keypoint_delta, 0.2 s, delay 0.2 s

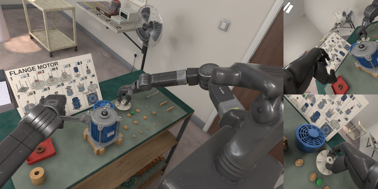R 17 734 819, 0 100 0, -83 0 56, 20, tips 16 29 124, 24 64 125, 7 65 126, -10 41 58, -21 40 53. L -197 518 468, -6 94 34, 18 34 -92, 21, tips 17 -22 107, 17 -72 107, 6 -44 74, -10 -40 66, -21 -39 59. Base. Camera 1664, 11 62 77, 99 -17 0

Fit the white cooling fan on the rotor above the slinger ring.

R499489498487499508512499491t501517495i499494498m500491497r500501499l500501498 L500500500499499505500502496t500500500i500500500m500500500r500500500l500500500
